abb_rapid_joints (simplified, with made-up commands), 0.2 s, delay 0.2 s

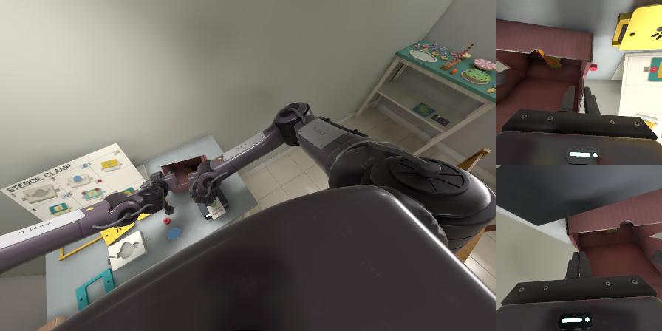R joints 65 17 -109 93 -39 -81 154, 520 -32 101, 81 -16 -56, 21 98 2, 2. L joints 76 43 -121 106 -3 -50 110, 547 120 113, 74 -13 -66, 15 99 -2, 18. Torso joints 845. Base. Camera 116 -31 727, 44 -24 -86, -47 -88 0
T_ROB_R: MoveAbsJ [64.5,17.1,-108.9,93.0,-39.5,-80.7,154.5], v10, fine, tool0;
T_ROB_R: g_MoveTo 1.9;
T_ROB_L: MoveAbsJ [76.1,43.2,-121.1,106.1,-3.0,-49.8,110.1], v10, fine, tool0;
T_ROB_L: g_MoveTo 17.8;
Set_torso [845.3];
Set_base [0.0,0.0,0.0];

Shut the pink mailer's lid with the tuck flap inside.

T_ROB_R: MoveAbsJ [64.5,17.0,-109.0,92.9,-39.3,-80.6,154.6], v10, fine, tool0;
T_ROB_R: g_MoveTo 3.5;
T_ROB_L: MoveAbsJ [80.1,50.0,-120.8,113.3,-7.8,-47.5,106.9], v150, fine, tool0;
